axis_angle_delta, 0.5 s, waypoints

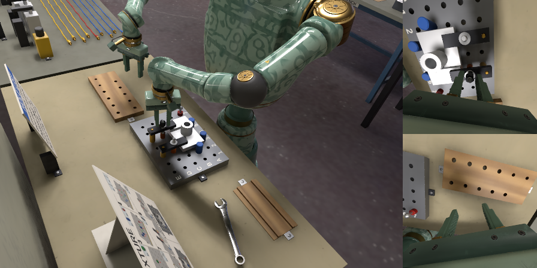R 304 -324 998, 1 0 -100, 26 -97 0, 56. L 374 -53 964, -1 1 -100, 85 -52 -1, 27. Base. Camera 871 563 1681, -54 -47 -69, -72 68 10

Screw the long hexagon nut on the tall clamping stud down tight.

left position: 0.0 -0.1 0.0; rotation: 0.01 -0.01 1.00 24.2; gripper: 1.0
base: 0.0 0.0 0.0
